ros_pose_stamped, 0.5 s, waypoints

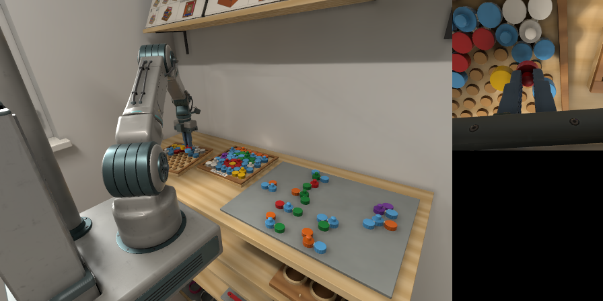R 507 441 86, -1 0 -100, 15 -99 0, 13. Base. Camera -123 -471 524, 63 66 -41, 69 -72 -9
pose: {position: {x: 0.5067, y: 0.4406, z: 0.0863}, orientation: {x: 0.997, y: 0.077, z: -0.007, w: 0.002}}
gripper: {position: 0.0125}
base: {forward: 0.0000, left: 0.0000, turn_left: 0.000}

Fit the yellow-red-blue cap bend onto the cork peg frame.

pose: {position: {x: 0.5112, y: 0.4812, z: 0.0747}, orientation: {x: 0.999, y: 0.046, z: -0.002, w: -0.001}}
gripper: {position: 0.0003}
base: {forward: 0.0005, left: 0.0000, turn_left: 0.000}
